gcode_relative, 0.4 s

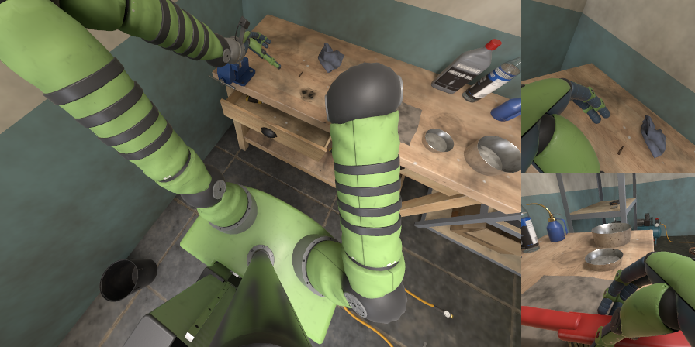R 693 -155 64, 63 -15 -76, -3 -98 17, 35, tips 16 20 147, 24 69 144, 6 70 144. L 590 317 253, 59 -61 -53, -69 -72 5, 118, tips 15 27 141, 23 -110 144, 6 -110 144. Camera 21 30 688, 31 18 -93, 51 -86 0

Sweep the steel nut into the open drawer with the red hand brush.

T1 G91 G1 X-6.2 Y76.4 Z-1.7 A0.1 B-0.4 C7.3 S19.7
T1 M100 (thumb) -0.9 -1.0 0.1
T1 M100 (middle) -0.6 -0.8 -1.2
